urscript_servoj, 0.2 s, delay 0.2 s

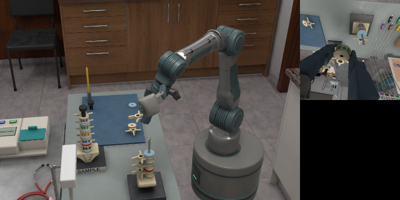R joints -42 3 88 -18 77 56, 448 272 1166, 36 -8 -93, 21 98 0, 43. Torso joints 34. Base. Camera 614 1538 2044, -12 -84 -53, -99 14 0
servoj([-0.7285, 0.0563, 1.5272, -0.3142, 1.3421, 0.9805])
rq_move(134)
set_torso([0.034])
set_base([0.000, 0.000, 0.0000])

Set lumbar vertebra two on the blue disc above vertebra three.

servoj([-0.8029, 0.1087, 1.4306, -0.2826, 1.3457, 0.8486])
rq_move(162)
